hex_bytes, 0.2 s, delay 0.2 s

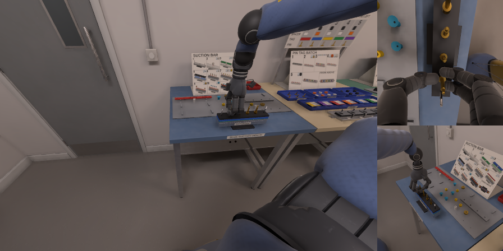R 217 359 555, 1 100 0, 10 0 -99, 1, tips 0 -14 158, 15 8 159, -15 12 160. Base. Camera 428, 0 63 78, 100 0 0

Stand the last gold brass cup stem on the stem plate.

7FE801831800800800FFF800800800800800800800800800800800800
